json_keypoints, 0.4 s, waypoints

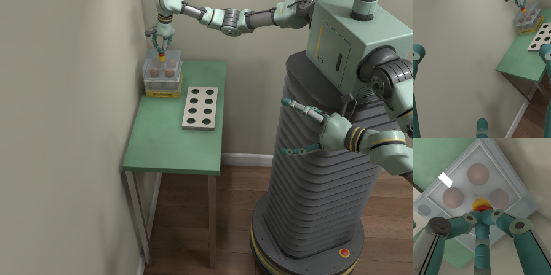R 509 -609 206, 15 -9 -98, -8 -99 8, 0, tips 0 -7 146, 6 3 147, -5 3 146. L 367 249 483, 51 -83 -21, -86 -48 -17, 142, tips 0 82 147, 71 -41 147, -71 -41 147. Base. Camera 835 913 1217, -23 -67 -71, -94 34 -1
{"right": {"points": [491.0, -598.7, 323.7, 509.9, -599.3, 204.8, 508.3, -619.2, 206.4], "thumb": [0.0, -7.1, 145.7], "index": [6.4, 2.7, 146.8], "middle": [-4.7, 3.1, 145.6]}, "left": {"points": [305.3, 348.8, 508.6, 297.0, 209.6, 469.6, 436.2, 288.1, 496.7], "thumb": [0.0, 82.0, 146.6], "index": [71.1, -41.0, 146.5], "middle": [-71.1, -41.0, 146.5]}, "base": [0.0, 0.0, 0.000]}

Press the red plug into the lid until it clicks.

{"right": {"points": [490.6, -599.6, 344.4, 508.4, -600.1, 225.3, 506.8, -620.0, 226.8], "thumb": [0.0, 2.5, 140.5], "index": [-8.6, -5.3, 137.4], "middle": [8.0, -4.9, 137.5]}, "left": {"points": [305.4, 348.1, 508.5, 297.1, 208.9, 469.5, 436.3, 287.4, 496.7]}, "base": [-0.2, 0.0, 0.000]}
